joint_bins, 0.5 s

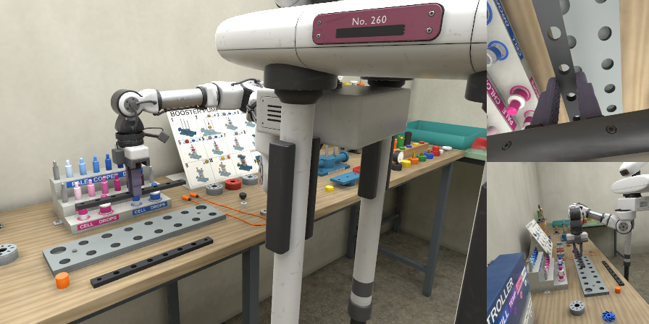R joints 42 108 -81 120 -69 88 -4, 615 150 966, -1 1 -100, -99 12 1, 21. Torso joints 588. Base. Camera -190 576 1292, 67 -69 -28, -72 -69 0

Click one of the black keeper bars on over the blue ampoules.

105 129 121 44 125 150 70 0 128 128 128 128
